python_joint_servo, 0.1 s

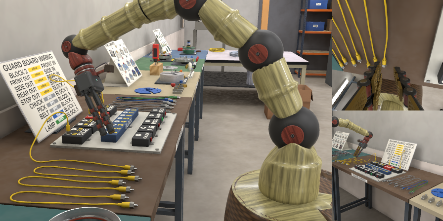R joints 34 26 18 71 11 95 -15, 509 -260 974, -31 44 -84, -42 -86 -30, 24. Torso joints 90. Base. Camera 573 812 1322, -22 -94 -27, -97 22 1
arm.servo_j([0.597, 0.462, 0.312, 1.244, 0.194, 1.658, -0.259])
arm.gripper.move(0.024)
torso.move(0.090)
base.move(0.000, 0.000, 0.000)

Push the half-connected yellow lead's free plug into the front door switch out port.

arm.servo_j([0.563, 0.547, 0.313, 1.209, 0.184, 1.735, -0.207])
